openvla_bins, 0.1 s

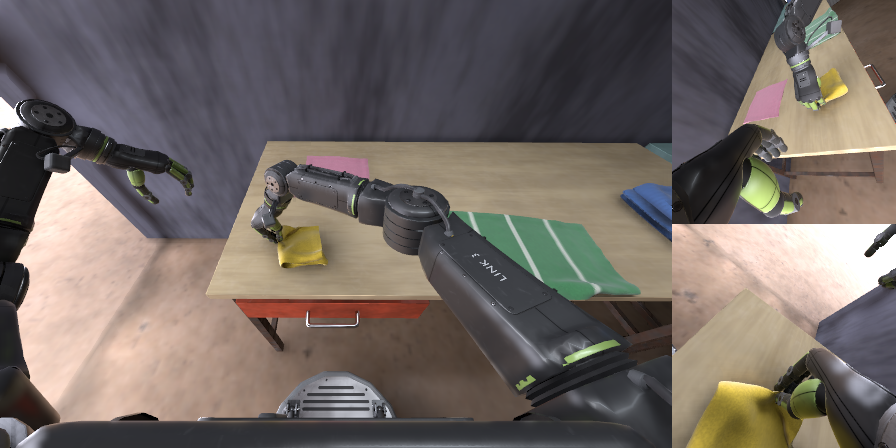R -171 41 657, 24 63 74, -97 8 25, 0, tips 13 42 124, 21 54 127, 4 56 124, -13 51 122, -28 52 110. L -418 -75 568, 0 66 75, -88 35 -31, 60, tips 15 -9 124, 21 -84 125, 4 -84 125, -13 -84 122, -28 -87 109. Base. Head 0 49. Camera 1357, 0 -66 -75

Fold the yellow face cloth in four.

128 128 128 128 128 128 62 128 121 128 128 133 128 128 130 128 128 125 126 129 131 128 128 128 128 128 128 128 160 128 128 128 128 128 128 128 128 128 128 128 128 128 128 128 128 128 128 128 128
